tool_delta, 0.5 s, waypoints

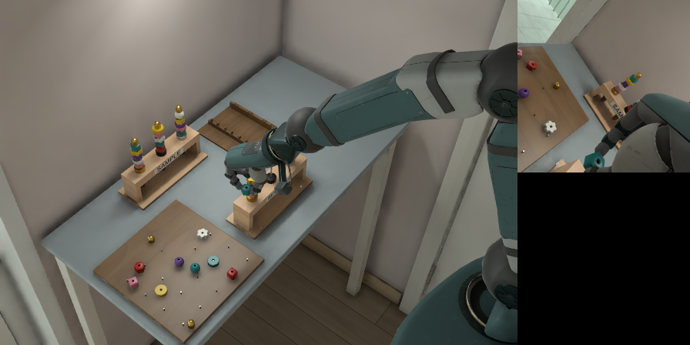R -9 936 808, 4 99 10, -91 -1 42, 7, tips 15 32 125, 15 64 125, 6 44 68. Base. Camera 1090, 1 74 67, 100 -2 0

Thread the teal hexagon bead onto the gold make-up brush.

R460508457501500507493t500504499i500496499m500500500 B500500500
